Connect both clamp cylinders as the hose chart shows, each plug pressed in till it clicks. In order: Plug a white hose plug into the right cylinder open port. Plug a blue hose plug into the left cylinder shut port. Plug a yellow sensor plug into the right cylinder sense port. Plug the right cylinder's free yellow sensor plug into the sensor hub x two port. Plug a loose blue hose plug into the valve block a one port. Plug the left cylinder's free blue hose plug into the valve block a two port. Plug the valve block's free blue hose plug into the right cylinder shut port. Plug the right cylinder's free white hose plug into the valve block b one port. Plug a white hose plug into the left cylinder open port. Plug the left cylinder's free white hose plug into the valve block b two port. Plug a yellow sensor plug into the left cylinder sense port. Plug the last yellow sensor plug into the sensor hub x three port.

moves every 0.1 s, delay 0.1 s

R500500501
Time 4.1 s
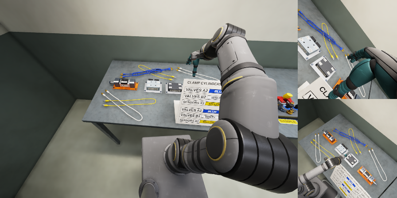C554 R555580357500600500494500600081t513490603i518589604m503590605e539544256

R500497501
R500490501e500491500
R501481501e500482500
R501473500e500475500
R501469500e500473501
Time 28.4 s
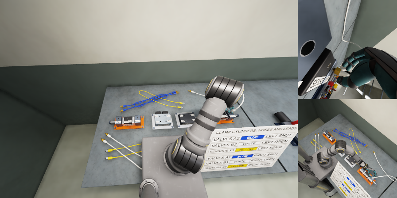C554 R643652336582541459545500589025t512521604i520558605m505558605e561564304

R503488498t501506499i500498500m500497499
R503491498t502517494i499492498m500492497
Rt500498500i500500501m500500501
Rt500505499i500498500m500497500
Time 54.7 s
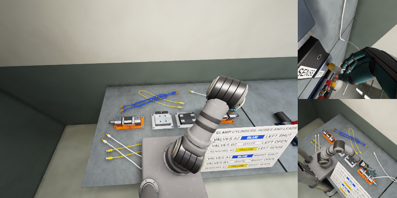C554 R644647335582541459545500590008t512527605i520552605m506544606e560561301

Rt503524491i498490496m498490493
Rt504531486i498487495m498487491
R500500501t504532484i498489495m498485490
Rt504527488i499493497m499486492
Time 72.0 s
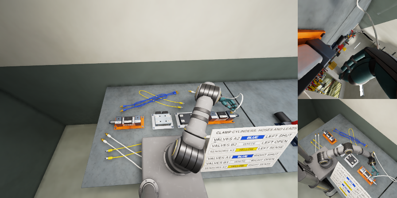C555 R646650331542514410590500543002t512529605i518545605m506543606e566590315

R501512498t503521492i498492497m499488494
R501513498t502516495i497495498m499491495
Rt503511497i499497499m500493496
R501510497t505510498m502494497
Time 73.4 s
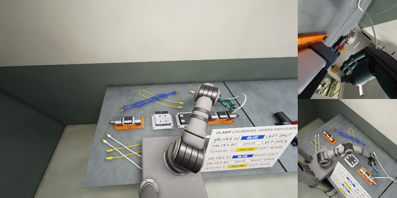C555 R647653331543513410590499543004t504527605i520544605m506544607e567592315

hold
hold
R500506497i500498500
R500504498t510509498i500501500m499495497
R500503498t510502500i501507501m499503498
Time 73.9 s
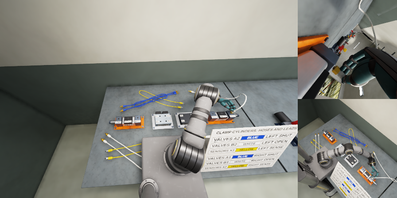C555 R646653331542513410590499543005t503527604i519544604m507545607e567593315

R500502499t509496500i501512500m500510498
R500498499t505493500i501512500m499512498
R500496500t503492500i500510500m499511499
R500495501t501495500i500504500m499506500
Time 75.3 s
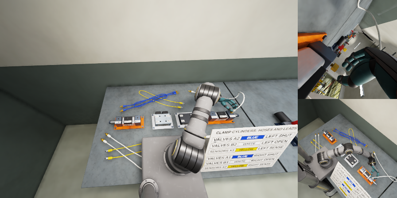C554 R645649336543514411590500543018t513525604i520556605m505556604e565589319

Rt501517494i499492497m499492497
R501498499t500502500i500499500m500499500
Rt500494501m500502501
Rt500490503i501503502
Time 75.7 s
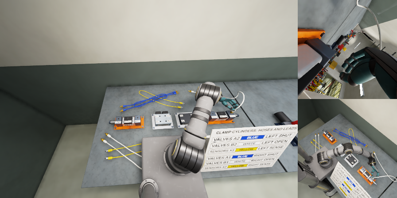C555 R646650331542514410591500542008t513531602i519552604m505551603e566590314

Rt500492502m500502501
Rt500497500
Rt500505500i500496500m500497501
Rt500508499i500493499m500495500
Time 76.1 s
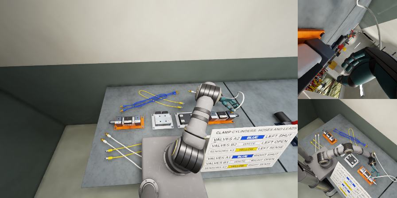C554 R645648336542514411590500543020t513522605i520555606m505555605e565587319

Rt500506500i500493500m500495500
Rt500505500i500494500m500494500
Rt500499500i499500500m500495500
Rm500495500
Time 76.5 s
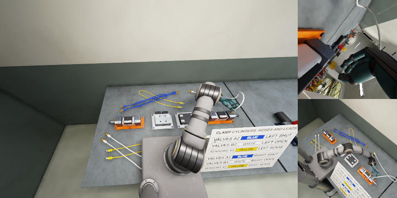C554 R645648336543514411590500543009t513528605i521550606m505550605e565587319

Rm500494499
Rm500494500
Rm500494500
Rm500494500
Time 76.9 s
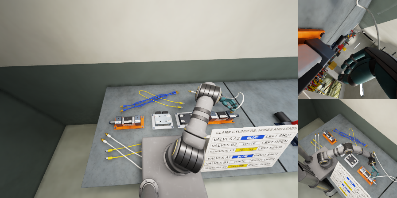C554 R645648336542514411590500543009t513526605i520550606m505544606e565587319

Rt501511497i500495498m499495497
Rt503525491i499488496m499490493
Rt503526490m499489492
Rt503522492m500490494
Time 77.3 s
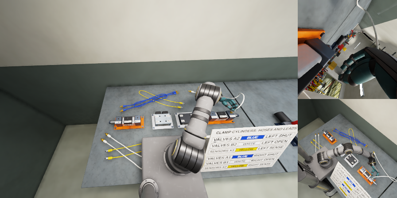C554 R645648336542514411590500543004t511527604i520546604m502542606e565587319

Rt503520493i498494498m503491495
Rt503520493
Rt502523492i498492497m497489494
Rt503527489i498489496m496487493
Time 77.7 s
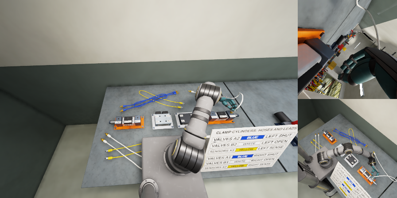C555 R647650331542514410591500542004t513527605i520546605m507542606e566590314

Rt503530486i497488494m496485491
Rt504534483i497485493m496483489
Rt505537480i496484492m496481488
Rt506540477i496483491m496479486
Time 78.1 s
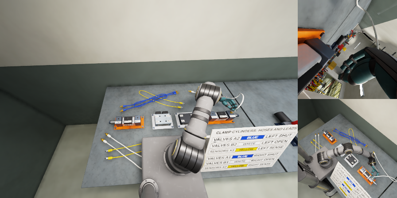C555 R647650331542514410591500543003t513528605i522545604m506542606e566590314

Ri493484492
hold
Ri495483492
Ri496482491
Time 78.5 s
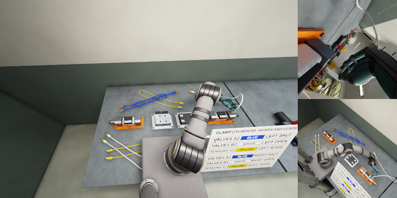C555 R647650331542514410591500542003t513528605i519545605m506542606e566590314

R501502500m496479486
R500504499t506540476m496478485
R500506499
R500507499t506541476
R501508500i495482491
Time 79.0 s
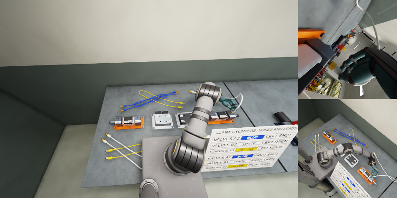C555 R647650331542514410591500543003t512528605i520545605m506542606e566590315

hold
hold
R500506499
hold
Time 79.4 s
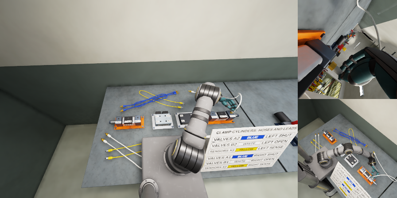C555 R647651331542514410591499542003t512528605i520545605m506541606e567591315

hold
R502506500
R502507500
R502509500
R502510500
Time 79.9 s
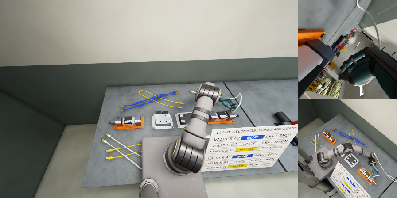C555 R647651331542514410591499542003t512528605i520544605m506541606e567591315

hold
hold
R501506499
hold
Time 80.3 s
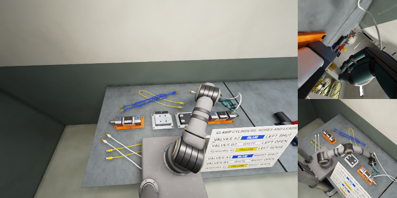C555 R647652331542514410591500542003t512528605i520544605m506541606e567592315

hold
R501504499
R501502499
R501501499
R501499499
R501498499
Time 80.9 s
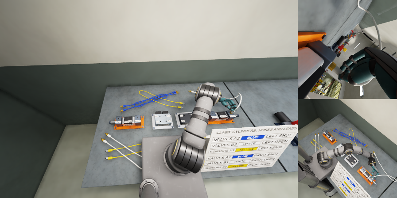C555 R647651331542514410591500542002t512528605i520544605m506541606e567591315

hold
hold
hold
R500499500t506541477m496479486
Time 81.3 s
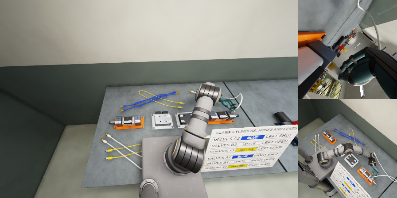C554 R645649336542514411590500543002t513528605i520544605m506541607e565588319

R499499500t504530486i497490495m498488491
Rt501509496i499504499m500505497
R499500501t500494499i501512500m500516499
Rt500491499i501513500m499516498
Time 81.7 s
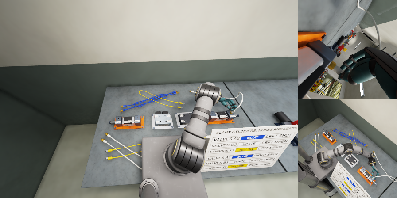C554 R645649336542514411590500543005t513529604i520548605m506546606e565588319

R499500503t500489500i500511500
R498499506t500494500i500505500m500504500
R495497510t500499501i500500501
R492492516
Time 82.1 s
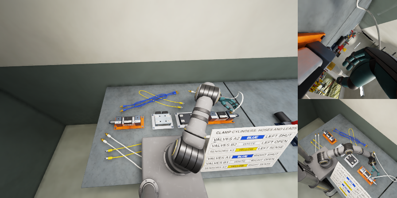C554 R645649337542514411590500543027t513519604i520559605m505559605e565589319

R490486521i500499500
R490478522t500501500
R491472520
R493472514
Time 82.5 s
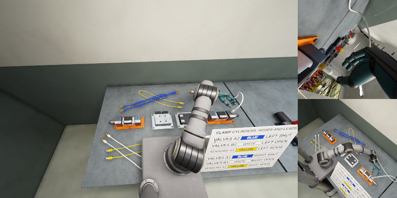C554 R642644344543514411590500543025t513520605i520558605m506558605e564589320

R496476508
R498485504
hold
hold
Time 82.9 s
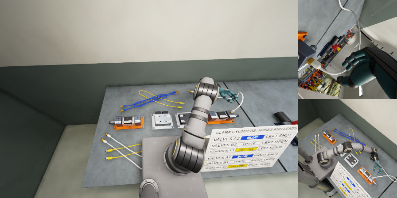C554 R640637346542514411590500543025t513521605i520558605m506558605e562586320

R500499500
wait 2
R500485500i500499500m500499500
R499469500
R494450503504498502500
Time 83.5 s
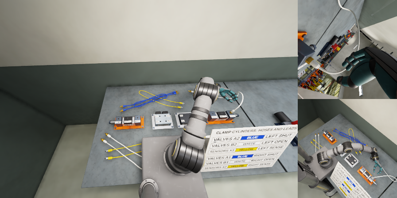C554 R640636346542514411590500543025t513521605i520558605m506558605e562585319

R486442508508495504500
R467455519513491507500
R449477530517489509500
R435496538518488511500
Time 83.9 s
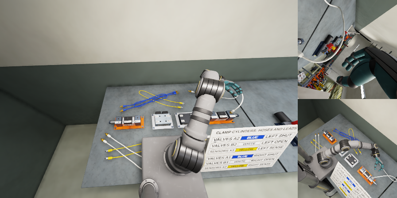C554 R636620349546522414588500547024t513521605i520557605m506557605e558574314

R430504541517488511500
R428507541515488512500
R427508539514488512500
R426508537513489513500
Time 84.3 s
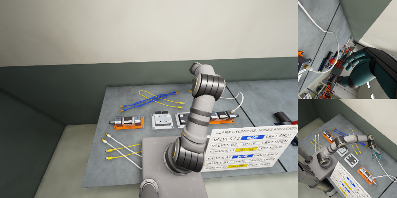C555 R617623357553544427581500559024t513521605i520557605m506557605e552568306

R425509535512489513500
R424509533512488513500
R423509531512488514500
R422509527511487514500
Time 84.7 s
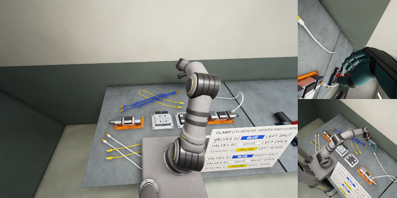C555 R592626370554561442572502569024t513521605i520557605m506557605e546566305

R421509523511487515500
R420510519510486515500
R419510514510486515500
R419510509509486516500
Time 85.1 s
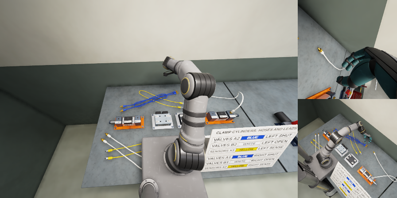C555 R567630378551575458561503579024t513521605i520557605m506557605e541564303

R418510504509485516500
R419511499509485516500
R419511494509485516500e485490486
R419511489508485517500
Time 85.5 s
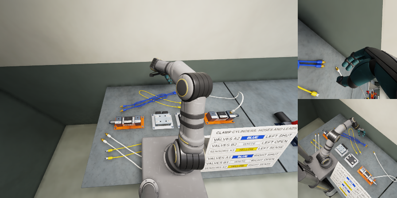C555 R540634381543587474546503589024t513521605i520557605m506557605e537562301

R420510484508485517500
R421510480507484517500
R422510476507484517500
R423511473507484518500
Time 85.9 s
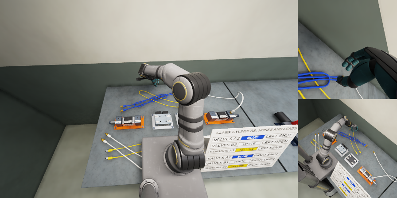C555 R516637378531594488532502595024t513521605i520557605m506557605e532559296

R424511470506485518500
R426511468506485518500
R426510466506484519500
R427511464505484520500
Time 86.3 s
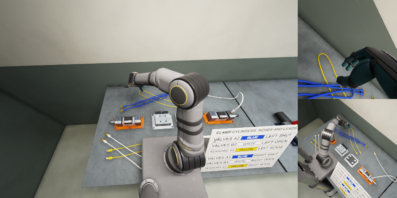C555 R487641369511599500513498599024t513521605i520557605m506557605e529557292

R429511463505483521500
R437511466504483522500
R447513471503483521500
R465522480502487517500
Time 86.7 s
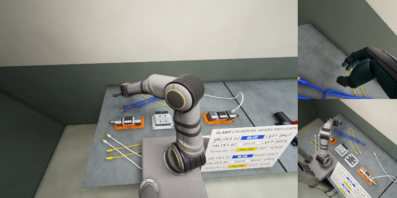C555 R463645358488599507495493600024t513521605i520557605m506557605e525557290

R481531488500491512500
R493538495
R498537498
R501526500
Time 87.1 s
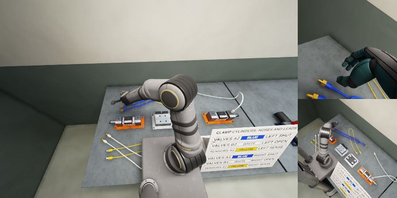C555 R453654352472596506484490598024t513521605i520557605m506557605e522559293

R501514501
hold
hold
hold
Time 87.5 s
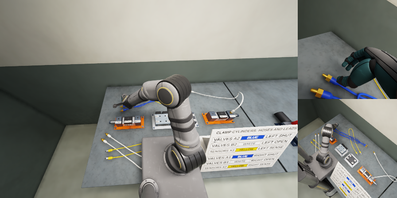C555 R453660352471596505484490598024t513521605i520557605m506557605e520563297

hold
hold
hold
R502499501
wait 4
R499506501500499500500
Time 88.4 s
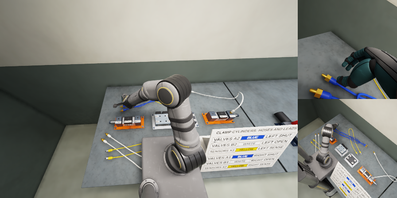C555 R453660352471596505484490598024t513521605i520557605m506557605e521563297

R497514501500497500500
R494523502500496500500
R493528502500495500500
R495528501
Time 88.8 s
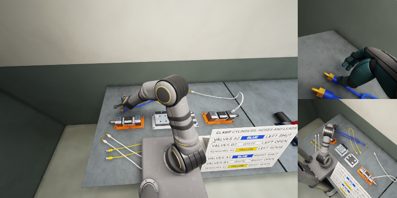C555 R452664353471596505482490598024t513521605i520557605m506557605e520565299

R497523500
R499517500
R499512500
R500508500
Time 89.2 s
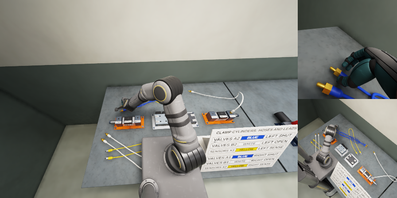C555 R451672353471596504479490597024t513521605i520557605m506557605e518571305

hold
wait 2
Rt499501500i500498500m500498500
R500503501t499504500i500496500m500495500
Ri500496500
